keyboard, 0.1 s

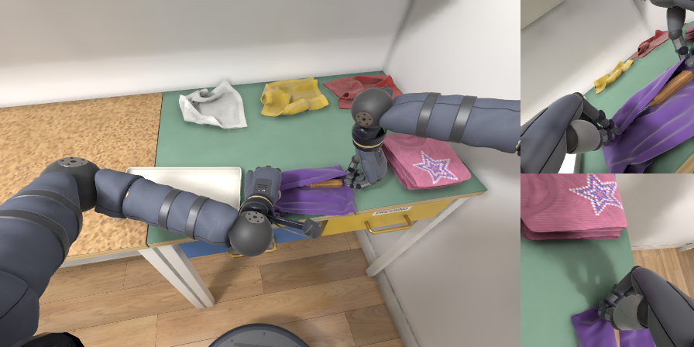R 237 514 404, -31 91 28, 79 41 -46, 0, tips 15 43 124, 18 53 126, 4 48 126, -13 47 122, -27 49 109. L 32 515 354, 11 89 44, -11 45 -89, 0, tips 15 -49 124, 24 -54 127, 4 -43 123, -13 -47 122, -28 -49 110. Base. Head 5 52. Camera 1344, 0 79 62, 100 0 0

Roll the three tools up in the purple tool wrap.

R> d1 f1 s1
